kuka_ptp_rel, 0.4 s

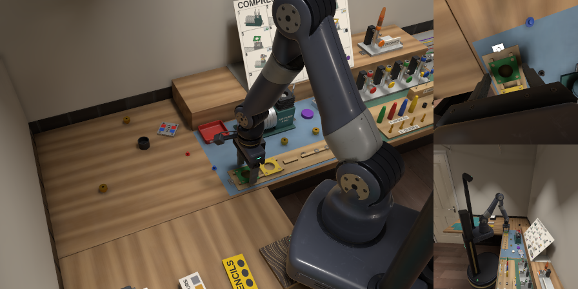R joints 17 42 114 0 23 -67, 375 -97 30, 0 0 -100, 77 -63 0, 70. Torso joints 580. Base. Camera 79 685 964, 32 -63 -71, -89 -46 1

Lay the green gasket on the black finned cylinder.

PTP_REL {A1 0.10, A2 1.03, A3 -0.23, A4 -0.01, A5 -0.80, A6 -0.09}
